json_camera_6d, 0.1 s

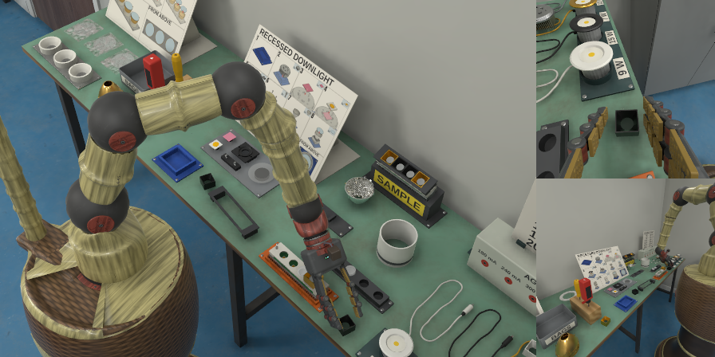R 184 323 1641, 35 93 8, -88 36 -32, 51. Base. Camera 2287, -1 -67 -74
{"arm": {"position": [0.184, 0.323, 1.641], "rotation": [0.327, -0.044, -0.944, -0.877, 0.359, -0.321], "gripper": 0.051}, "base": [0.000, 0.000, 0.000]}

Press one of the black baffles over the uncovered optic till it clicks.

{"arm": {"position": [0.184, 0.334, 1.653], "rotation": [0.327, -0.044, -0.944, -0.876, 0.361, -0.321], "gripper": 0.051}, "base": [0.000, 0.000, 0.000]}
